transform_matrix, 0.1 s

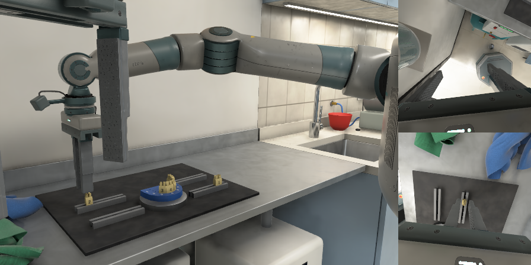R 735 62 70, 0 0 -100, 86 -51 0, 23. L 430 436 253, 0 0 -100, 0 -100 0, 128. Base. Camera 233 643 336, 35 -92 -19, -93 -36 0
right matrix: 0.510 0.860 0.003 0.735 0.860 -0.510 0.002 0.062 0.003 0.002 -1.000 0.070; gripper: 0.023
left matrix: 1.000 0.001 -0.001 0.430 0.001 -1.000 -0.002 0.436 -0.001 0.002 -1.000 0.253; gripper: 0.128
base: 0.000 0.000 0.000

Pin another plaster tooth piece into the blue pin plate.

right matrix: 0.503 0.865 0.001 0.736 0.865 -0.503 0.001 0.063 0.001 0.000 -1.000 0.045
left matrix: 1.000 0.001 0.000 0.430 0.001 -1.000 -0.001 0.436 0.000 0.001 -1.000 0.253
